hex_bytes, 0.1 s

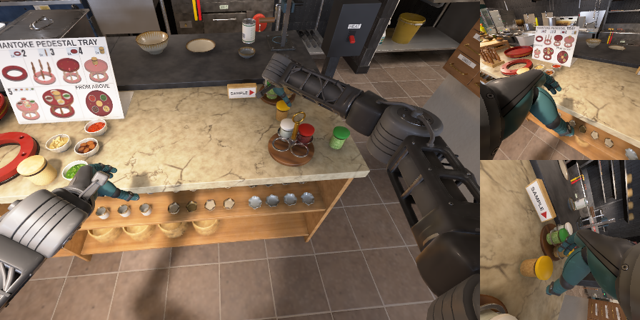R 168 515 720, 50 85 13, -26 0 97, 80, tips 15 -1 124, 24 94 126, 6 94 125, -10 40 66. L -284 453 286, 30 85 43, 76 5 -65, 84, tips 15 3 125, 23 -96 125, 7 -96 125, -10 -40 66. Head -41 52. Camera 626, 0 78 62, 100 0 0

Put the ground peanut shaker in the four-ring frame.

8248038358008008002E27FB8228018008008008017F47FF8008008008008008008008008001FC800800800800800800800800800800800800800800
